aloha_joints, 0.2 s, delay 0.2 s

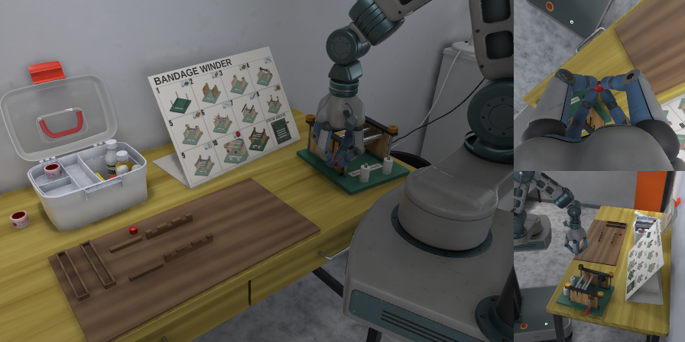R joints 106 -100 13 127 -1 40 7, 319 -190 136, 0 1 -100, 98 -22 0, 15, tips 0 -18 155, 17 0 154, 0 16 154, -16 0 155. Torso joints 582. Base. Camera 32 637 624, 44 -73 -52, -86 -52 0
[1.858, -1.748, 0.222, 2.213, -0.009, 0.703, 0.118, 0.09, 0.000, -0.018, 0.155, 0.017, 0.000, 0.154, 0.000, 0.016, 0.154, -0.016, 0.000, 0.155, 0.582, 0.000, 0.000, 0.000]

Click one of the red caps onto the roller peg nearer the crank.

[1.957, -1.491, 0.200, 2.155, 0.007, 0.786, -0.088, 0.00, 0.000, -0.015, 0.154, 0.012, 0.001, 0.152, 0.000, 0.013, 0.153, -0.010, 0.001, 0.152, 0.582, 0.000, 0.000, 0.000]
